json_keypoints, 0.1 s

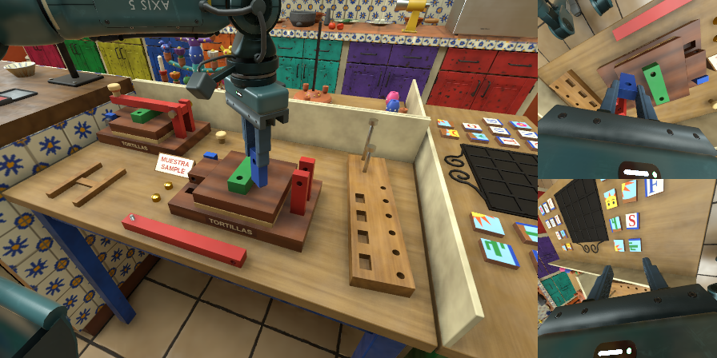R 447 -300 229, 51 -9 -85, -86 -8 -51, 52. L 447 172 197, 1 -1 -100, 63 78 0, 29. Base. Head 20 38. Camera 111 29 425, 74 27 -61, 34 -94 0
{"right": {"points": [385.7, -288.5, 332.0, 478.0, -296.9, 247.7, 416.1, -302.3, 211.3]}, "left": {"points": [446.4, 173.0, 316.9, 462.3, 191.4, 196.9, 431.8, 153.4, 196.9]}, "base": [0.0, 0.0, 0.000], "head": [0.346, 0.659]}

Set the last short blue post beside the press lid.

{"right": {"points": [385.8, -288.3, 332.1, 478.1, -296.8, 247.8, 416.2, -302.2, 211.4]}, "left": {"points": [453.3, 232.8, 321.9, 458.5, 241.6, 201.9, 449.6, 223.1, 201.9]}, "base": [0.1, 0.2, 0.000], "head": [0.345, 0.659]}
